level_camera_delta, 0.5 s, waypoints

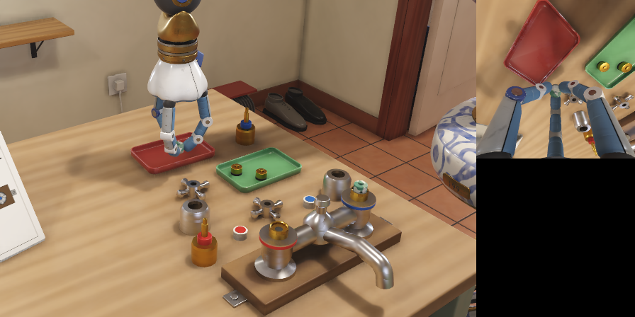R -76 498 904, 0 100 -1, 71 -1 -71, 14, tips 0 -15 146, 13 7 146, -13 7 146. Camera 556, 2 50 87, 100 -4 0

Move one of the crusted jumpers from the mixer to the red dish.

R476520542501504501486t500507497i491495495m509495496
